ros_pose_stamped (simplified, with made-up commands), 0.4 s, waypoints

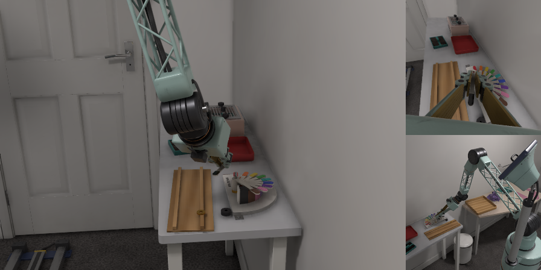R 861 223 115, 33 69 -65, 90 -43 0, 10. Base. Camera 723 -995 649, 6 93 -35, 100 -8 -2
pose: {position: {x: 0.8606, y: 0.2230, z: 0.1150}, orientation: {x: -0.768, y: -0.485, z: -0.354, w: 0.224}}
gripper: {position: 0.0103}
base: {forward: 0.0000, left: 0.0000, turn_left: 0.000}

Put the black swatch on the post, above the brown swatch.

pose: {position: {x: 0.8844, y: 0.2062, z: 0.1200}, orientation: {x: -0.685, y: -0.601, z: -0.312, w: 0.269}}
gripper: {position: 0.0086}
base: {forward: 0.0000, left: -0.0003, turn_left: 0.000}
